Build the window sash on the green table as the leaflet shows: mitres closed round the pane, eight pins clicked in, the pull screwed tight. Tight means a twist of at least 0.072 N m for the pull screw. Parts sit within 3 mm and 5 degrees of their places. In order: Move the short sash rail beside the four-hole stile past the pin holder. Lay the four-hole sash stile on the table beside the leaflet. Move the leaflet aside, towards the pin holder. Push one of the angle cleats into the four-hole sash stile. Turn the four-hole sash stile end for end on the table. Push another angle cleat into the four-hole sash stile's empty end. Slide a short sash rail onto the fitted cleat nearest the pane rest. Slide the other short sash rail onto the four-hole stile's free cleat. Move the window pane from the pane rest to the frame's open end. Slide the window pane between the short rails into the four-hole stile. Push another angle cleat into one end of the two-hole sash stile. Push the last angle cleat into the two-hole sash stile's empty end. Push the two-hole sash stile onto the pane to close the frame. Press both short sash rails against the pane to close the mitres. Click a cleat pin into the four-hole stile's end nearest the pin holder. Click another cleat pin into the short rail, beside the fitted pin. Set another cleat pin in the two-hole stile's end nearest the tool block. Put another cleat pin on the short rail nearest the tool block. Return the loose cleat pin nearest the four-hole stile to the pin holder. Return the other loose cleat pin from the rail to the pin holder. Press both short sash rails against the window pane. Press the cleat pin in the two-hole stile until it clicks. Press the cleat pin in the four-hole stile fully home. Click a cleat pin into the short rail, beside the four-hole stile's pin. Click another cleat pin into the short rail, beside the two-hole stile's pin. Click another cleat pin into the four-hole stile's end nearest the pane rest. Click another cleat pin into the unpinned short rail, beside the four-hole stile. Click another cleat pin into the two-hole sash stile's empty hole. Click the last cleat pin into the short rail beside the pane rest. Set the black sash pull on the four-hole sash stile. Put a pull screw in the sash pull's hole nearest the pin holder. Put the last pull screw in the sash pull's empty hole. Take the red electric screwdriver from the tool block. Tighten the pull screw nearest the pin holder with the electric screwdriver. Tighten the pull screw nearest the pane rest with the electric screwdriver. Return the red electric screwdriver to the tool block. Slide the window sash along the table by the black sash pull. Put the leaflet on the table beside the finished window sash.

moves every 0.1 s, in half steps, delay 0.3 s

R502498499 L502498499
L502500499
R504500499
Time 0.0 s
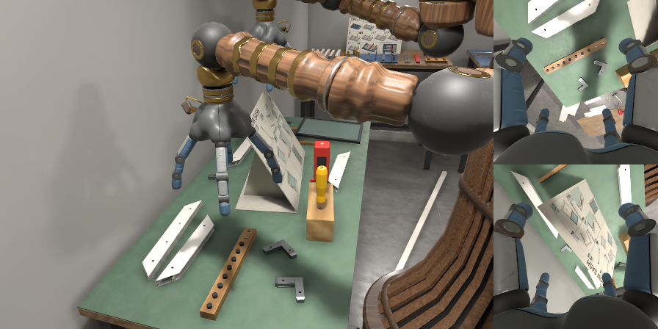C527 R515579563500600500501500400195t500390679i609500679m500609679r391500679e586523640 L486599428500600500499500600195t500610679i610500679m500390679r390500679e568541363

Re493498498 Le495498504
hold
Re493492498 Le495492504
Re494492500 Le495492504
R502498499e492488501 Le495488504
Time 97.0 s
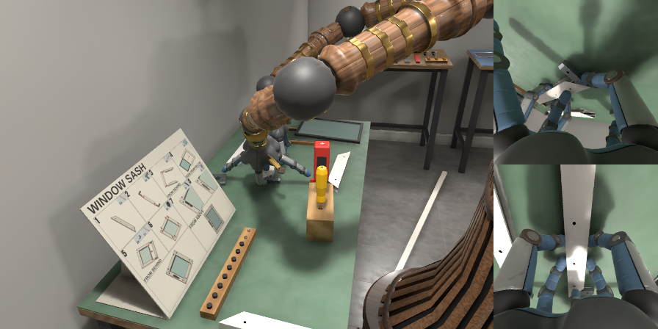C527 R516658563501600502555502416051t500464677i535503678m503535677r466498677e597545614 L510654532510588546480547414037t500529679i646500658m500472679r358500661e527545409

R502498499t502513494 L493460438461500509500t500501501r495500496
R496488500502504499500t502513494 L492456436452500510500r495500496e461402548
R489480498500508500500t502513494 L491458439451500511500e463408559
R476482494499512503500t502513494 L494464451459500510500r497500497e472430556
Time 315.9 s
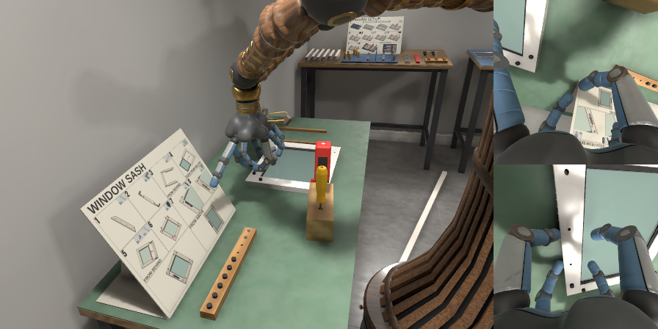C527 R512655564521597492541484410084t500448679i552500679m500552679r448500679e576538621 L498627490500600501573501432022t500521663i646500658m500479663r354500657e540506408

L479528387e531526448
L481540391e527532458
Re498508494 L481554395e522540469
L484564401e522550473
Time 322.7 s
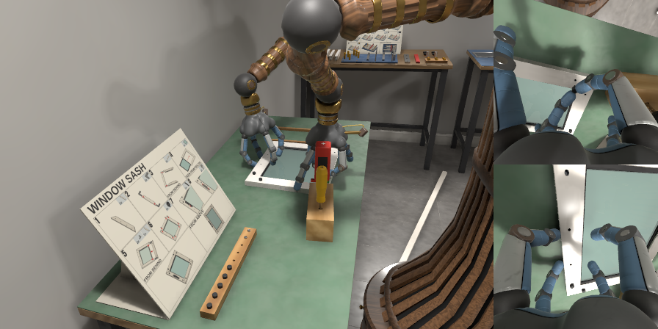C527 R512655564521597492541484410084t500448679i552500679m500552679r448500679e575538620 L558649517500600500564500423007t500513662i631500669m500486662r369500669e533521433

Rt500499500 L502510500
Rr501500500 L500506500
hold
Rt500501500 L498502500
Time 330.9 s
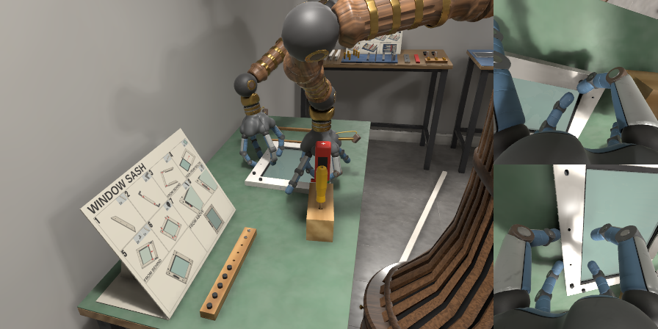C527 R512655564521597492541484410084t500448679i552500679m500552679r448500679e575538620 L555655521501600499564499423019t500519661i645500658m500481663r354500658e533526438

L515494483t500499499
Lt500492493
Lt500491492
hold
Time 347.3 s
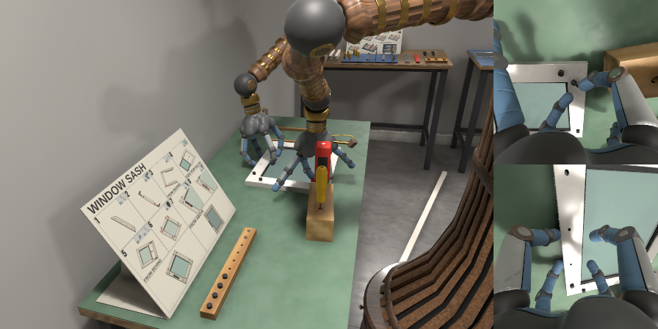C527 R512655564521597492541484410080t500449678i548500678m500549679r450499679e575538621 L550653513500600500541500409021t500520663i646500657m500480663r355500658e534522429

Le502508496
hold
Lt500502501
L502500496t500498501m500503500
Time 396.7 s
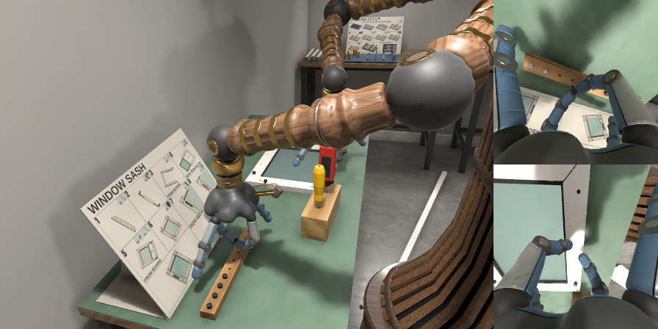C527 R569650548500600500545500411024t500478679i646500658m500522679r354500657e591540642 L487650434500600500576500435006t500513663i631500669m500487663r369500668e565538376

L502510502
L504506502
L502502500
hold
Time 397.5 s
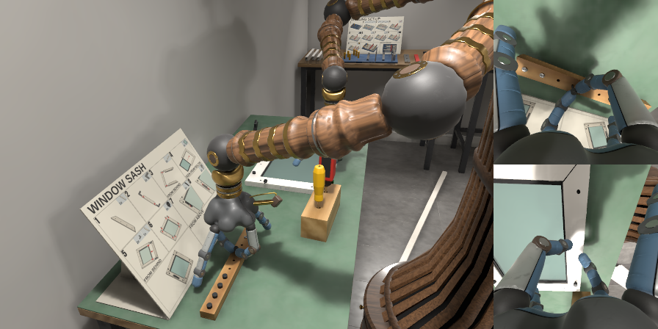C527 R569650548500600500545500411024t500478679i646500658m500522679r354500657e591540642 L487656434500600500576500435006t500513663i631500669m500487663r369500668e564543379

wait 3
L504498502
L504500502
L504502502
L504502504
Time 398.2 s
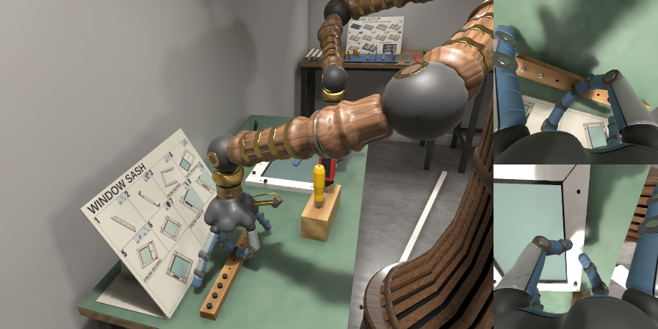C527 R569650548500600500545500411024t500478679i646500658m500522679r354500657e591540642 L487656434500600500576500435006t500513663i631500669m500487663r369500668e565543378

hold
L504500504t500497498i501500499m500502499
L504500504
L506500506
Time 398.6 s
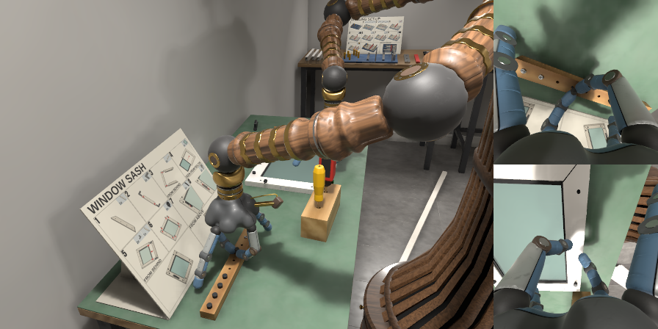C527 R569650548500600500545500411024t500478679i646500658m500522679r354500657e591540642 L487657434500600500576500435006t500513663i631500669m500487663r369500668e565543378

hold
Li499500501m501503499r501500501
Lt500497498i498500502r502500502
Lt500497497i496500503m501504498r504500503
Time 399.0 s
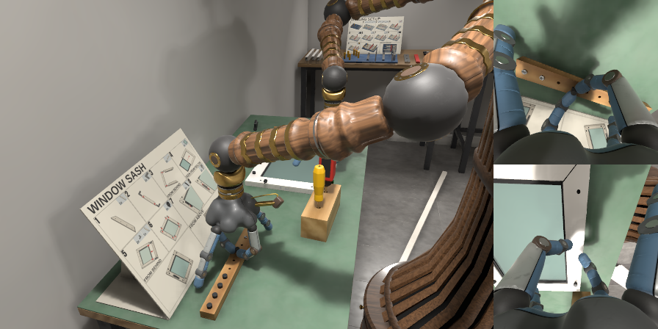C527 R569650548500600500545500411024t500478679i646500658m500522679r354500657e591540642 L487657435500600500576500435006t500513663i632500668m499487663r369500668e565543378

Lt500496497i495500503r506500503
Li497500502m502504498r505500503
Lt500497498i497500502r505500503
Li497500502r504500502
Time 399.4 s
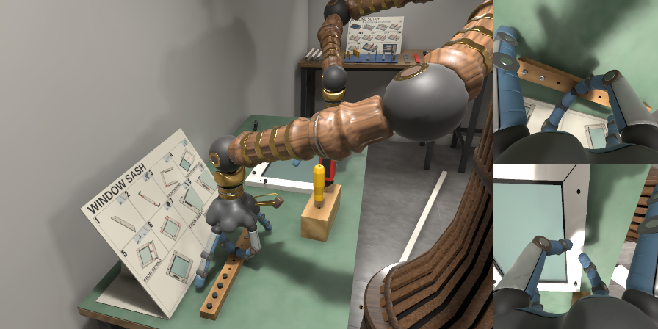C527 R569650548500600500545500411024t500478679i646500658m500522679r354500657e591540642 L487657435500600500576500435006t500512662i629500670m499487663r371500670e565543378

Lt500498498i498500501m501503498r502500501
Lt500499499i501500499m500501499r499500499
Lt500501500m500499500r497500498
Lt500501500
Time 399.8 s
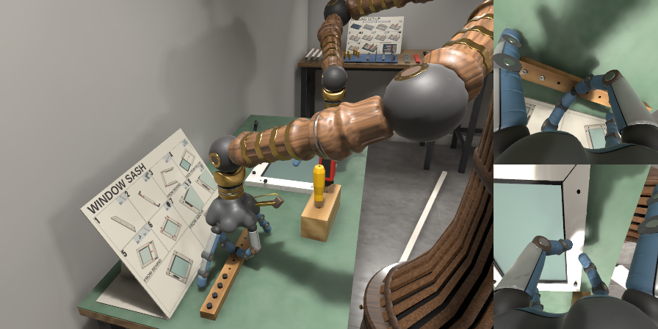C527 R569650548500600500545500411024t500478679i646500658m500522679r354500657e591540642 L487657435500600500576500435006t500512662i625500673m499487663r378500674e565543378

Lt500502500m500498500
Lt500503500m500497501r499500500
Lt500506500i504500498m501493501r496500498
Lt500508501i511500493m501492501r489500493
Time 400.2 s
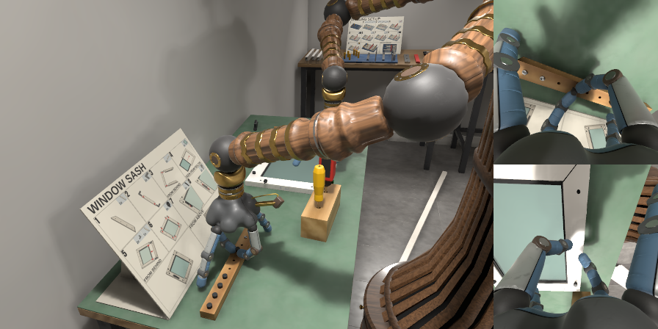C527 R569650548500600500545500411024t500478679i646500658m500522679r354500657e591540642 L488657435500600500576500435008t500514662i627500672m499486662r375500672e565543378

Lt500507501i514500490m501492501r486500490
Lt500505501i511500491m501494501r486500490
L502496502t500503501i509500493m501496501r490500492
L502488502t500499500m500501500r494500495e494492502
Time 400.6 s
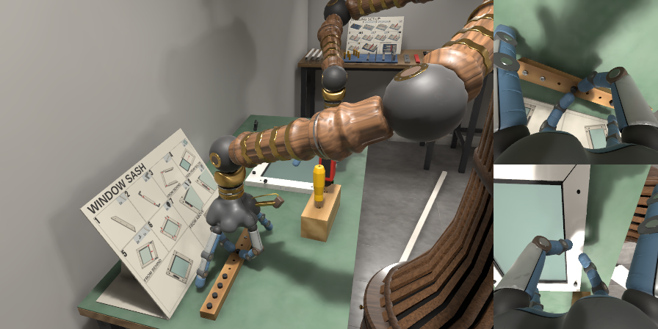C527 R569650548500600500545500411024t500478679i646500658m500522679r354500657e591540642 L488657435500600500576500435020t500520662i634500667m499481662r368500668e565544379

L502478500t500496498i497500502m500506497r503500502e494486500
L502468500i492500506r507500506e496484498
L502466502t500499501i502500498m500501501r497500498e498488498
L502478502t500500501i505500496m500499501r496500497e498492500
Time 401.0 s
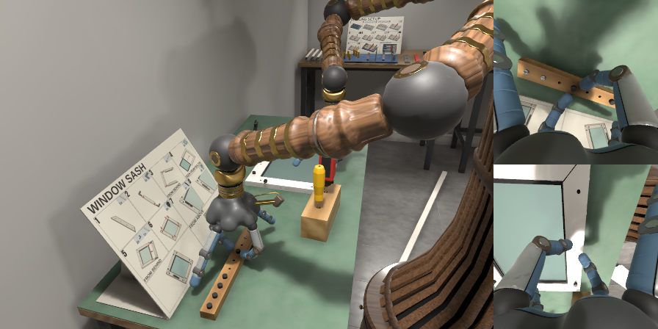C527 R569650548500600500545500411024t500478679i646500658m500522679r354500657e591540642 L488656435500600500576500435026t500522662i645500659m500477662r356500659e565543378

Lt500502501i507500495m500497502r494500495e496498504
Lt500501500m500499501r498500498
Lt500500501m500499501
hold
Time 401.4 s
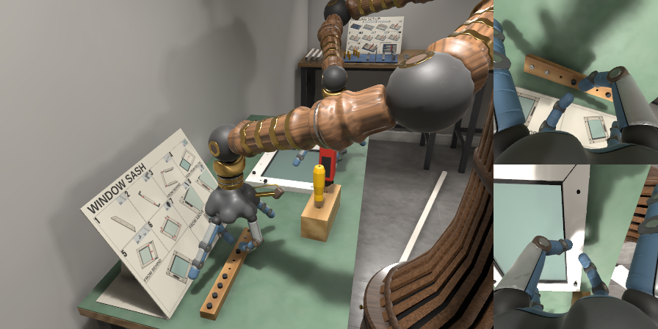C527 R569650548500600500545500411024t500478679i646500658m500522679r354500657e591540642 L488651435500600500576500435020t500520662i644500659m500480662r356500659e565539377

Li502500498
L504496502500502500500
L511486509500514500500
L519472517500530500500
L528456524500548500500e496468494
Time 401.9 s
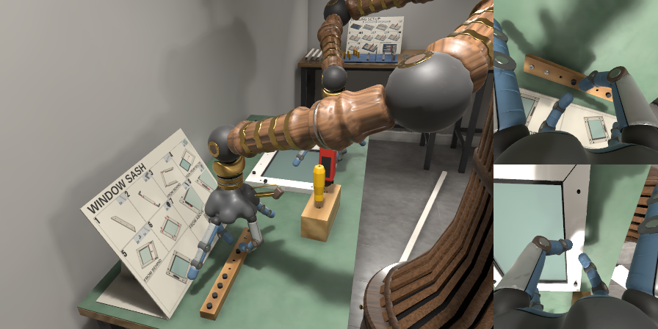C527 R569650548500600500545500411024t500478679i646500658m500522679r354500657e591540642 L488651435500600500576500435022t500521663i644500659m500479663r354500658e565539377

L534444532500562500500e496458492
L540436538500572500500e494454494
L545434539500578500500e492450497
L545432541500582498500e492450499
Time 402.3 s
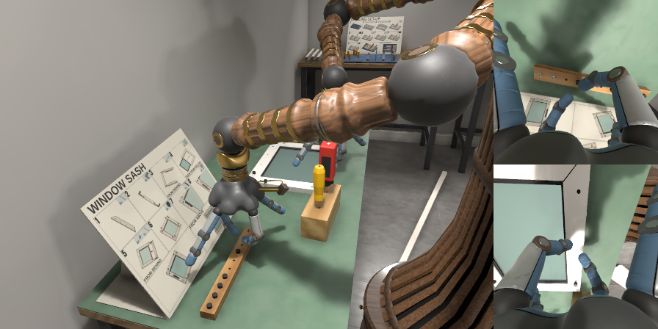C527 R569650548500600500545500411024t500478679i646500658m500522679r354500657e591540642 L491646438500600500560500420022t500521663i644500659m500479663r354500658e565535375

L545434543500582498500e492452501
L541438548500580498500e487456509
L539444552500580498500e483458513
Re498500498 L538450556500580498500e477464521
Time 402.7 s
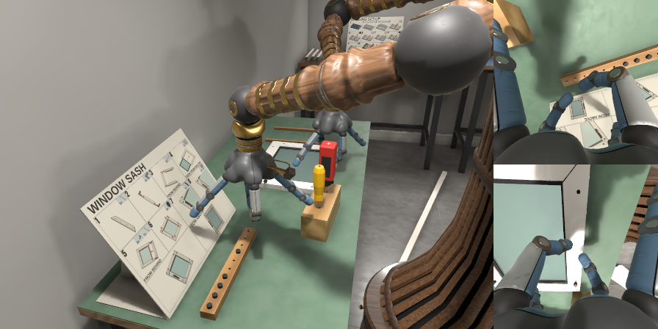C527 R569650548500600500545500411024t500478679i646500658m500522679r354500657e591540642 L500631446499600500504500400022t500521663i644500659m500479663r354500658e565523373

L536458562500580498500e474472526
L532466568500580498500e470478532
L533480572500580498500e466490538
L527486580500580500500e459496551
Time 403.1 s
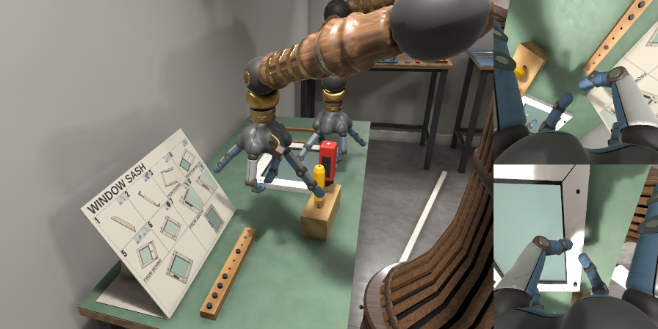C527 R569650548500600500545500411024t500478679i646500658m500522679r354500657e591540642 L509619457499600500444499417022t500521663i644500659m500479663r354500658e562513374

L524498589500580500500e452500563
L518512599500576500500e447516576
L511530608500570500500e444526590
L501550608500554500500e446540598
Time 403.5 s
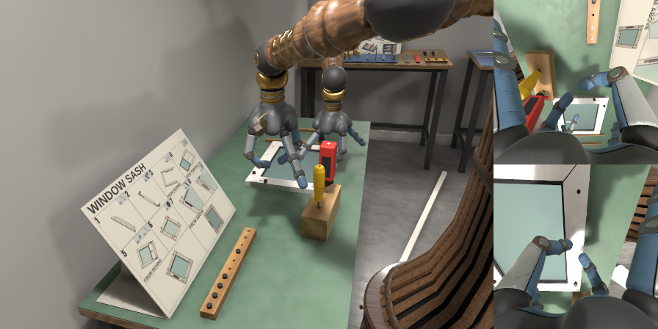C527 R569650548500600500545500411024t500478679i646500658m500522679r354500657e591539642 L515614473499600500406499466022t500521663i644500659m500479663r354500658e555509383

L490562603502536500500e454552599
L484574593502518500500e464564596
L479582585502506502500e472570596
L477582578e480568591
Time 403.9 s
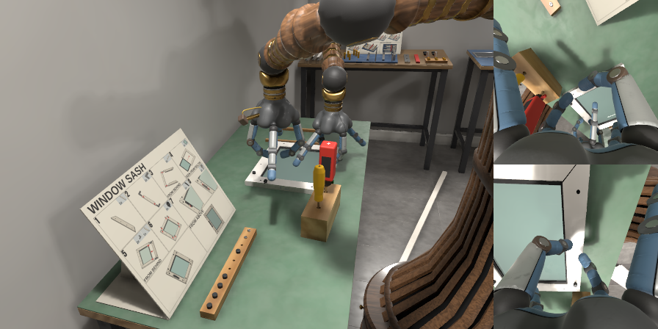C527 R569650548500600500545500411024t500478679i646500658m500522679r354500657e591540642 L517621496500600499402500518022t500521663i644500659m500479663r354500658e543514402

L478574569e487558581
L485560547
L491546523
L496524506
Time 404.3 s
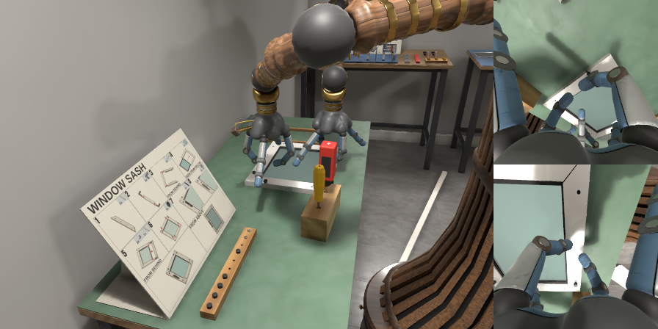C527 R569650548500600500545500411024t500478679i646500658m500522679r354500657e591539642 L512639516501600500404501527022t500520663i644500659m500479663r354500658e536527423

hold
L500496498500500502500
hold
hold
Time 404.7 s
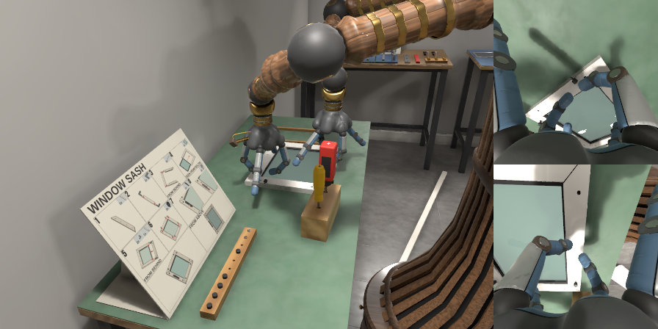C527 R569650548500600500545500411024t500478679i646500658m500522679r354500657e591539642 L510649523501600500404501527022t500520663i644500659m500479663r354500658e536535432

hold
hold
L502498498
L502500496
hold
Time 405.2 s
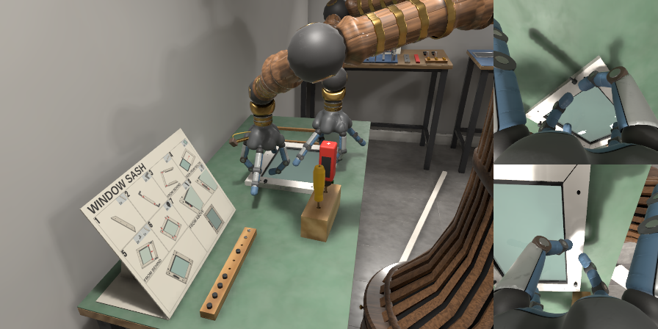C527 R569650548500600500545500411024t500478679i646500658m500522679r354500657e591540642 L510649523500600500404500527022t500520663i644500659m500479663r354500658e536535432

hold
hold
L502514498500498500500
L502530498500496500500
L504532498
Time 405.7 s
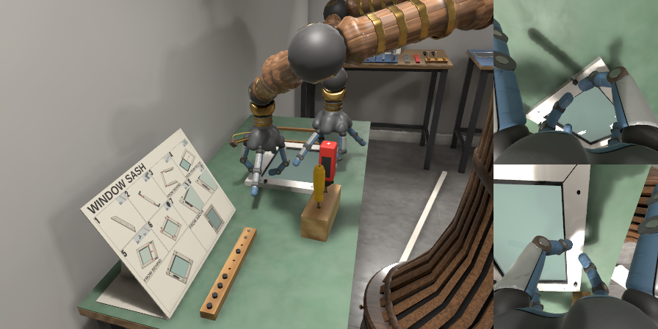C527 R569650548500600500545500411024t500478679i646500658m500522679r354500657e591540642 L509649523500600500404500527022t500520663i644500659m500479663r354500658e536535431

L504526500
L502518500
L502512498
L502506498
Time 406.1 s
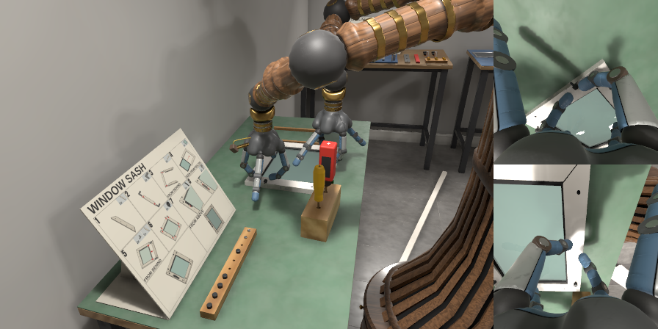C527 R569650548500600500545500411024t500478679i646500658m500522679r354500657e591540642 L510655522500600500403500525022t500520663i644500659m500479663r354500658e536538432

hold
Lt500501500
hold
hold
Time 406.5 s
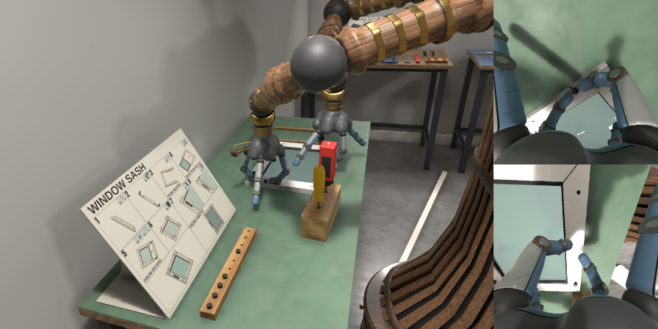C527 R569650548500600500545500411024t500478679i646500658m500522679r354500657e591539642 L509657522500600500403500525021t500520663i644500659m500479662r354500658e537540433

Lt500496501i502500498m500504501
hold
Lt500496501m500504501
Lt500495500m500505500
Lt500495500m500505500
Lt500495500m500505500
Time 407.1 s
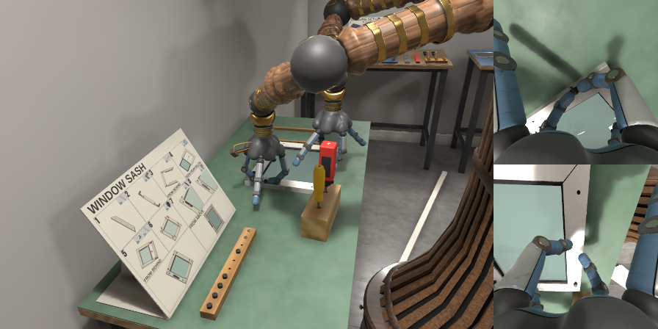C527 R569650548500600500545500411024t500478679i646500658m500522679r354500657e591540642 L509657522500600500403500525014t500516663i644500660m500483663r354500658e537540433

Lt500500499i502500498m500501499r501500501
Lt500499497i498500501m500504496r507500506
L502500500i495500504
L502490500t500497498i494500505m500505497r508500506e497492508
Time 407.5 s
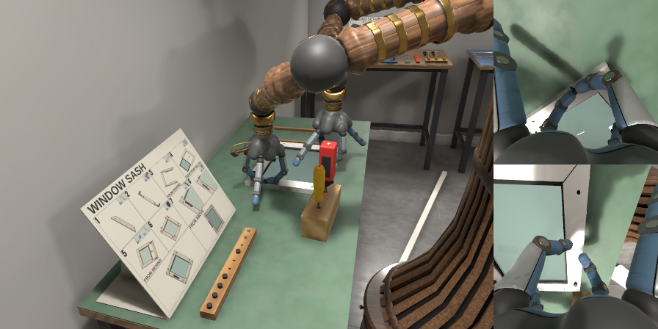C527 R569650548500600500545500411024t500478679i646500658m500522679r354500657e591540642 L509657522500600500403500525007t500513663i643500660m500486663r354500658e537540433

L504478500i496500503m500504498r508500506
L504464500i498500502r508500506
L496462506500490500500i498500501r508500505
L489470519500472500500i498500501r508500505
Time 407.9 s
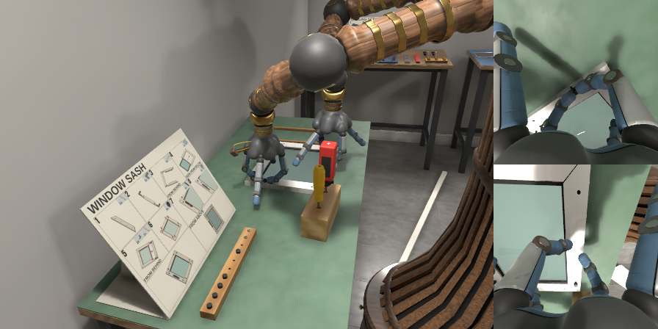C527 R569650548500600500545500411024t500478679i646500658m500522679r354500657e591539642 L509656522500600500403500525007t500513662i635500667m500487662r362500664e537539433

L482482533500456500500r507500504
L477492544500444500500r507500504e495512550
L475496548500440500500e496512556
L475496546500442500500e499516552
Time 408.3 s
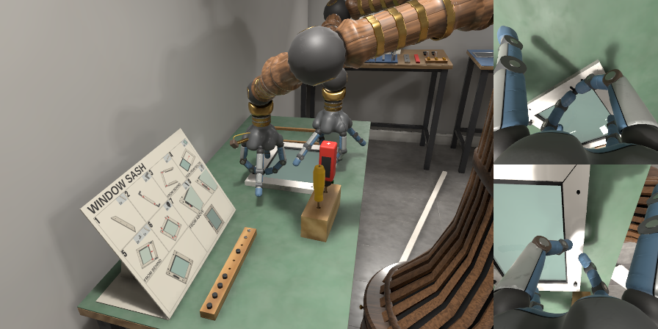C527 R569650548500600500545500411024t500478679i646500658m500522679r354500657e591539642 L508649525500600500401500511007t500513662i629500671m500487662r372500671e536536433

L480496537500450500500e501516546
L488498527500462502500e500510536
L493498516500478502500
L498498506500492502500
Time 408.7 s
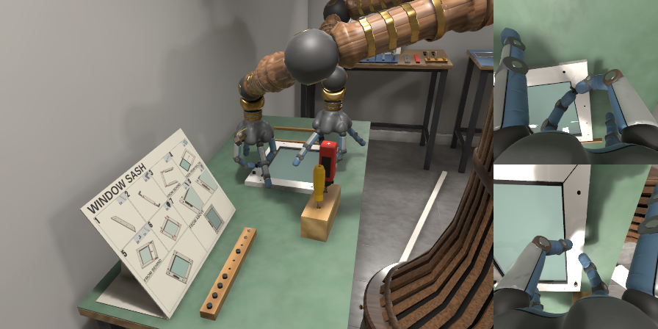C527 R569650549500600500545500411024t500478679i646500658m500522679r354500657e591539642 L502649536501600500406501466007t500513662i627500672m500487662r378500674e535539443

L500498500
L502498498
hold
hold
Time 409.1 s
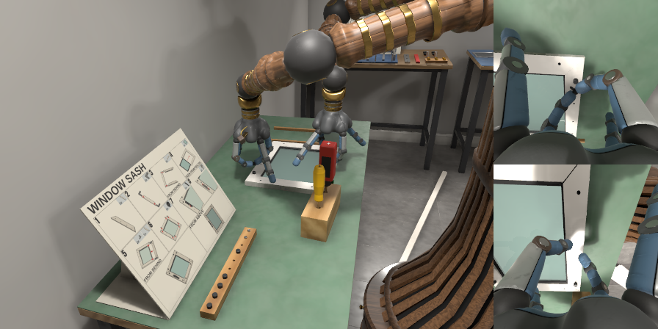C527 R569650548500600500545500411024t500478679i646500658m500522679r354500657e591539642 L500649539500600500412500453007t500513662i627500672m500487662r378500674e535540448

L502510498502500500500
L502522498
L502522498
L502512498
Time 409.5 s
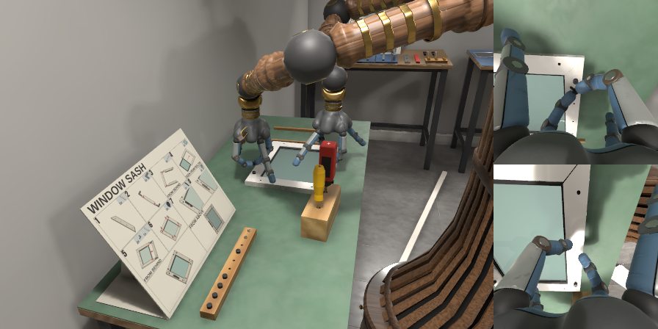C527 R569650548500600500545500411024t500478679i646500658m500522679r354500657e591539642 L500649539500600500412500453007t500513662i627500672m500487662r378500674e535540448

L502508500
L502508500
L502508500
L502506498
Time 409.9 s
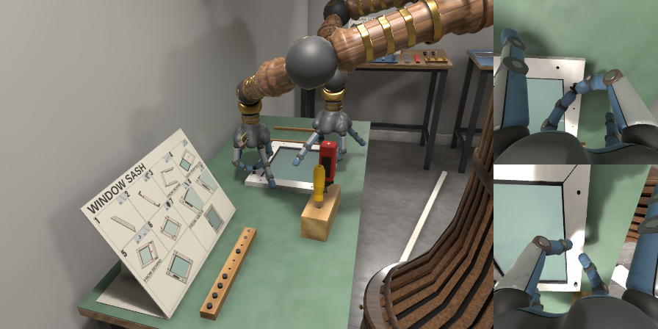C527 R569650548500600500545500411024t500478679i646500658m500522679r354500657e591539642 L500653538500600500412500453007t500513662i627500672m500487662r378500674e536543448

hold
hold
hold
L500500498
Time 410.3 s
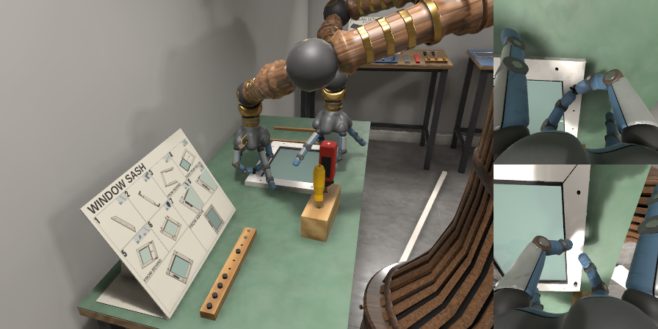C527 R569650548500600500545500411024t500478679i646500658m500522679r354500657e591539642 L500655539500600500412500453007t500513662i627500672m500487662r378500674e536544448

L500502498
hold
hold
Lt500498499i504500497r501500500
Lt500499500i502500499m500501500
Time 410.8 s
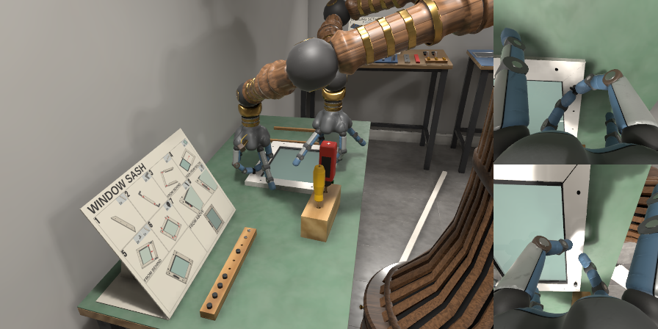C527 R569650548500600500545500411024t500478679i646500658m500522679r354500657e591539642 L500655538500600500412500453007t500513662i627500672m500487662r378500674e536544448

Lt500501500i501500500m500499500r499500500
Lt500502500m500499500r499500500
Lt500502500m500498500
Lt500502500i499500501m500498500
Lt500502500i502500499m500498500r499500499
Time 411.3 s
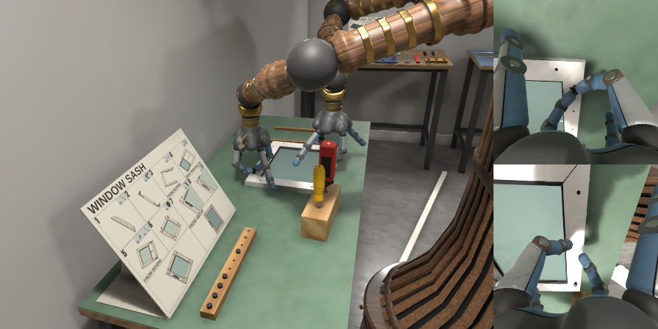C527 R569650548500600500545500411024t500478679i646500658m500522679r354500657e591540642 L500655538500600500412500453009t500514662i627500673m500486662r378500674e536544448

Li500500501
Li510500493r488500493
Lt500501501m500499501r484500490
L502500500i514500489r484500489
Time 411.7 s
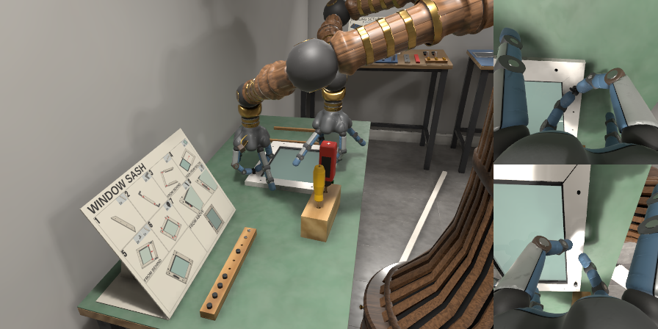C527 R569650548500600500545500411024t500478679i646500658m500522679r354500657e591540642 L500656538500600500412500453013t500516662i628500672m500484662r377500674e536544448

Li510500492r488500491
L502500500i509500493r492500493
L502500500i505500496r495500496
Li504500496
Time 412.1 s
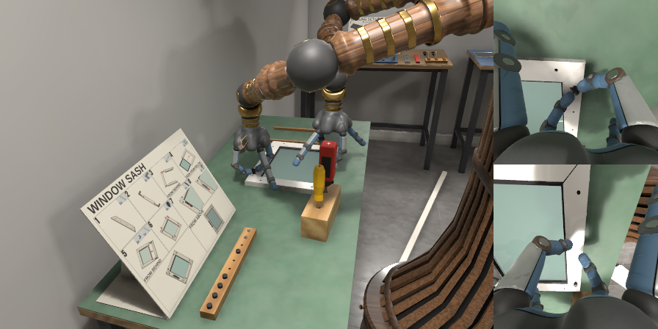C527 R569650548500600500545500411024t500478679i646500658m500522679r354500657e591539642 L500656538500600500412500453015t500517663i638500665m500483663r361500664e536544449

Lr496500496
Lr498500498
Lr498500498
L500498500
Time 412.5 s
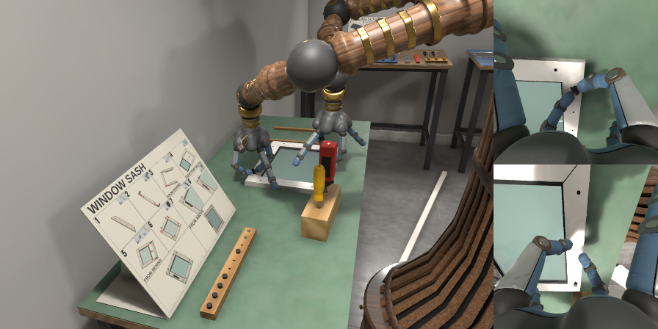C527 R569650548500600500545500411024t500478679i646500658m500522679r354500657e591539642 L500656539500600500412500453015t500517663i644500659m500483663r356500659e536545449

hold
hold
hold
Lt500495500m500505500r498500498
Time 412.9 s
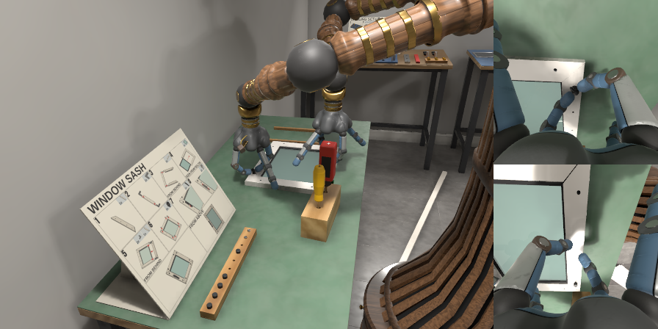C527 R569650548500600500545500411024t500478679i646500658m500522679r354500657e591539642 L499656539500600500412500453015t500517663i646500658m500483663r356500660e536545449

hold
Lt500495500m500505500
Lt500500499m500501499
Lt500498497i497500503m500504496r499500499
Lt500497497i492500506m500505495r503500503
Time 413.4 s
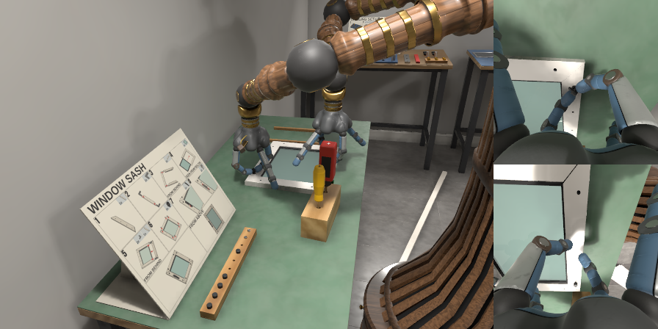C527 R569650548500600500545500411024t500478679i646500658m500522679r354500657e591539642 L499656539500600500412500453009t500514663i646500657m500486664r357500660e536545449

L500494498r506500505
L500484498i492500506m500504498r507500505
L506470498500494500500i492500506r506500505
L514456499500486500500i492500505r505500504e494476494
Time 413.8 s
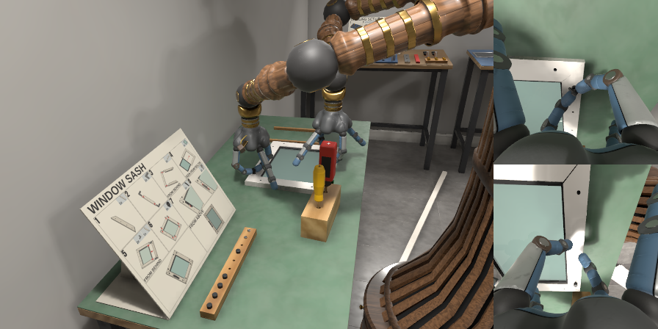C527 R569650548500600500545500411024t500478679i646500658m500522679r354500657e591539642 L499656539500600500412500453007t500513662i641500662m500487662r359500662e536545449

L530462498500470500500i492500505r506500504e501502484
L552484497500446498500i492500505r503500502e520560471
L566502494500430498500e528578470
L570508494500424500500i494500503e523556477
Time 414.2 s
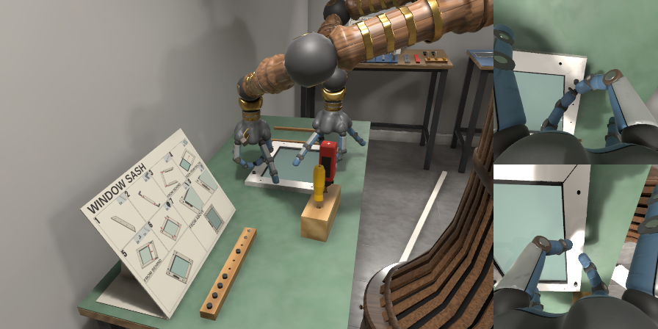C527 R569650548500600500545500411024t500478679i646500658m500522679r354500657e591539642 L501649539499600501416500446007t500513662i631500668m500486662r366500668e536541447

L570510494500434500500i495500503
L563512490500456498500
L555512488498478498500
L543512489498492498500
